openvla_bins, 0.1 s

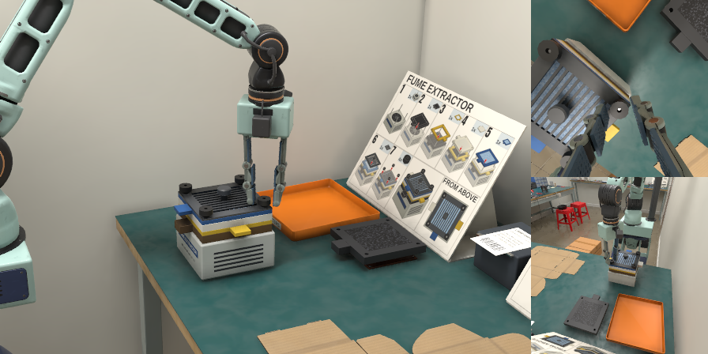R -2 29 1627, -2 92 39, 99 8 -15, 35. Base. Camera 806, 1 -92 -38

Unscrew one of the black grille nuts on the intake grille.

128 128 129 128 168 145 65 128 128 128
